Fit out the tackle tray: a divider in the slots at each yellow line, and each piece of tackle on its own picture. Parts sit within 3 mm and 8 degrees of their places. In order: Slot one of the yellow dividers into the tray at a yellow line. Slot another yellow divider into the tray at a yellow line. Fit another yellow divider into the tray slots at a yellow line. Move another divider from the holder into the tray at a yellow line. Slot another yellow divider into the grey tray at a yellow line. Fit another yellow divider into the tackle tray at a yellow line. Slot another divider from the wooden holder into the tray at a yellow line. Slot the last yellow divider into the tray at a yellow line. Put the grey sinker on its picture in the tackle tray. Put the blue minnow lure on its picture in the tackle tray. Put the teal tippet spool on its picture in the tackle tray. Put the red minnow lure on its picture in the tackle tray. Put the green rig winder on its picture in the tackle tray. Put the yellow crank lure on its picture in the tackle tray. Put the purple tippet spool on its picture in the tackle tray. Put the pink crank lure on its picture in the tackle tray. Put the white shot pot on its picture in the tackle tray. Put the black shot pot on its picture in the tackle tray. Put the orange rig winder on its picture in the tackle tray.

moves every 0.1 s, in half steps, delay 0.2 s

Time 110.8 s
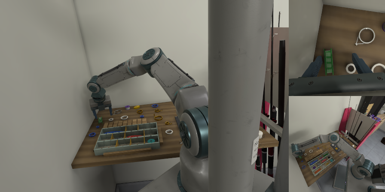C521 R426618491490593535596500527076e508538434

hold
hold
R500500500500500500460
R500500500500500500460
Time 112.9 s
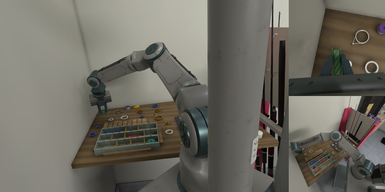C521 R430608488487593534594500535021e519529433

R591496432498444500500
R592500428498442500500
R594500429498442500500e629500480
R594504429498442500500
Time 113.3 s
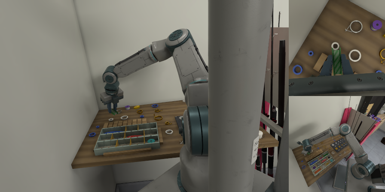C521 R448605474476593527574499568021e545522430

R594510429498440501500
R594514429498440501500
R594518431498442500500
R586522435500448500500
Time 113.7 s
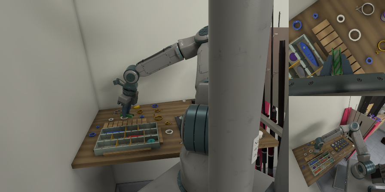C521 R468606459467593514539500592021e571525424

R572522444500456500500
R553518460498468500500e550518473
R533512475498480500500e523496481
R516506487498490500500e507488489
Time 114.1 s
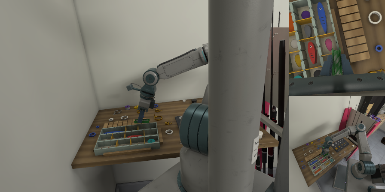C521 R485611447464593503505499600021e587531416

hold
hold
hold
R498506501
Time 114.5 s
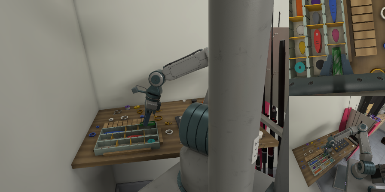C521 R488612445464593499498500600021e588529415

R495512503
R498522501
R500530500
R500532500
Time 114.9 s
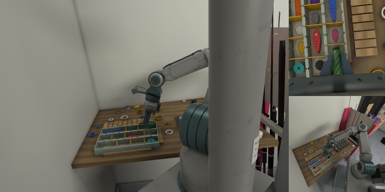C521 R488613445464593499498500600021e587530416

R500528500
R500518500
R500510500502498500510
R500504500502498500503
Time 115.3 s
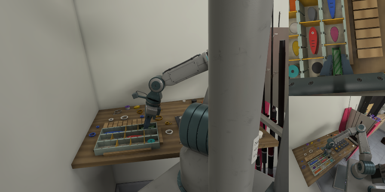C521 R488619445464593499498500600021e586532417

R500502500500500500500
hold
hold
hold
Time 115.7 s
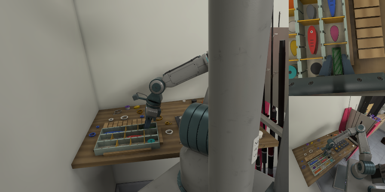C521 R488621445464593499498500600024e586533418

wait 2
R500488500
R500474500
R500462500
R500454502500502500500
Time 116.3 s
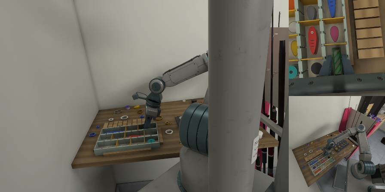C521 R488619445464593499498500600024e586533418

R497452512500512500500
R493454527500526500500
R487464550500548500500
R485474570500568500519e452446501
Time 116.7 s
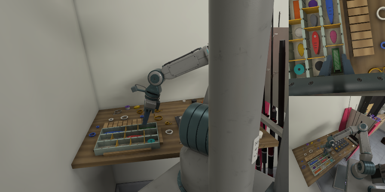C521 R487608448464593503507500600024e586525414

R484486581500582500500e436444507
R485496585500586500500
R485500587500588500500
R485500585502588500500
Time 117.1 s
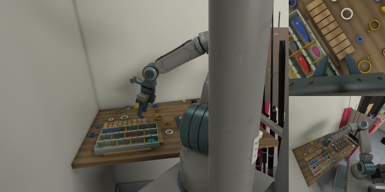C521 R484605464471593521558500581043e573514416

R487498583502588499500
R488498582500588498500
R488500582500588500500
R488502582500588500500
